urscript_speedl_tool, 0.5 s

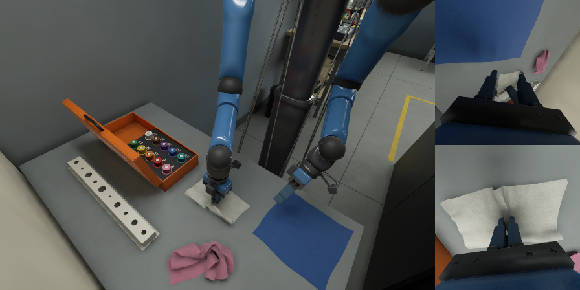R 23 686 435, 0 100 0, 77 0 -63, 9. L 238 607 393, -55 79 -27, -52 -57 -63, 44. Base. Camera 701, 3 69 73, 100 -4 0

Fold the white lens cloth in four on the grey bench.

speedl(in_tool([0.002, -0.001, -0.032, 0.00, 0.00, 0.00]), a=5) # right
rq_move(241) # right
speedl(in_tool([0.000, 0.000, 0.000, 0.00, 0.00, 0.00]), a=5) # left
rq_move(136) # left
set_base([0.000, 0.000, 0.000])
